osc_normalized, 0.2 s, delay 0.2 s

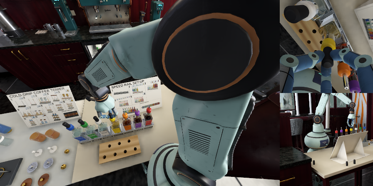R 328 233 1060, -9 1 -100, 33 -94 -4, 11, tips 0 -12 145, 13 8 146, -12 6 145. Base. Camera 40 179 1552, 58 -26 -77, -41 -91 0

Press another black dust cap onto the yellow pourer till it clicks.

[-0.004, -0.002, -0.017, 0.000, 0.000, 0.000, 0.74, 0.000, 0.000, 0.000, 0.009, 0.002, 0.005, -0.004, -0.012, -0.001, 0.000, 0.000, 0.000]
